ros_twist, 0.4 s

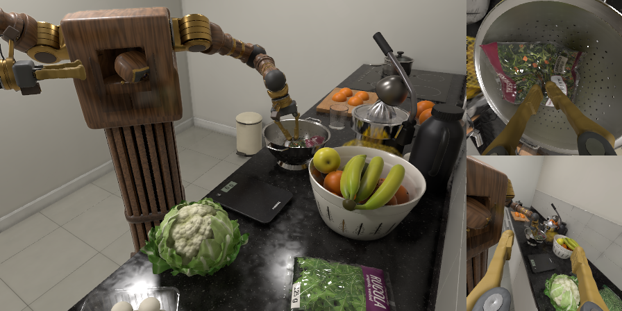R 396 -64 441, -28 96 -7, 95 28 9, 100. L 223 542 109, 19 29 -94, -34 -88 -34, 7. Camera 1186 157 621, -85 15 -50, 19 98 -3

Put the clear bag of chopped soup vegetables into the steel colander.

right_twist: {linear: {x: 0.000, y: 0.000, z: 0.000}, angular: {x: 0.00, y: 0.00, z: 0.00}}
right_gripper: {position: 0.100}
left_twist: {linear: {x: 0.000, y: 0.000, z: 0.002}, angular: {x: -0.01, y: 0.00, z: 0.01}}
left_gripper: {position: 0.060}
